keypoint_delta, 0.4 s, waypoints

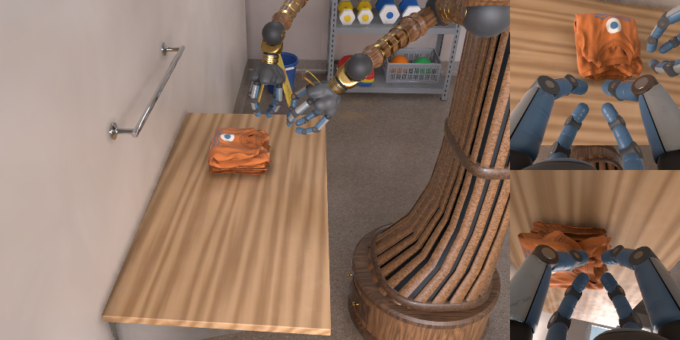R 5 924 1693, -15 95 -26, 74 -7 -67, 34, tips 0 -27 179, 27 0 179, 0 27 179, -27 0 179. L 111 871 1519, -67 73 12, -48 -55 69, 36, tips 0 28 179, 28 0 179, 0 -28 179, -28 0 179. Base. Camera 1080, -2 57 82, 100 3 0

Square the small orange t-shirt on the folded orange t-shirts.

R488480484499502523504507515t500500500i500500500m500500500r500500500 L500500500498497503503502497t500501500i501500500m500500500r500500500
